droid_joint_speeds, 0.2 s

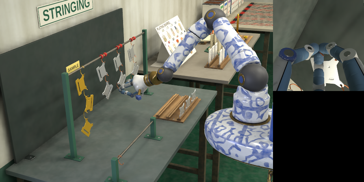R joints 49 54 46 117 5 -39 -44, 682 -81 150, 89 -1 -45, 45 1 89, 0, tips 0 -7 146, 7 5 147, -8 5 147. Torso joints 511. Base. Camera -138 1449 855, 40 -83 -38, -90 -42 -4

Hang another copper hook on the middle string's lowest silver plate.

[0.12, 0.61, 0.01, 0.02, -0.94, -0.90, 0.17, 1.00, 0.000, 0.000, 0.000, 0.000, 0.000, 0.000, 0.000, 0.000, 0.000, 0.000, 0.000, 0.000, 0.00]
